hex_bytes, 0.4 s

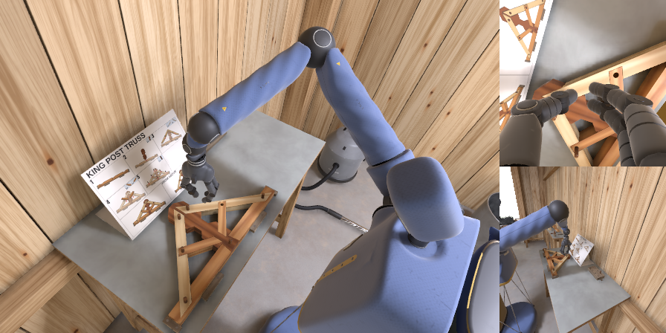R -92 916 663, 4 100 -1, 98 -4 -20, 16, tips 0 -20 176, 15 19 178, -15 19 178. Base. Camera 1024, 7 74 66, 100 -10 0

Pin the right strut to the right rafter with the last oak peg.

D9778C8028267FB7FDE4D800800800800800800800800800800800800
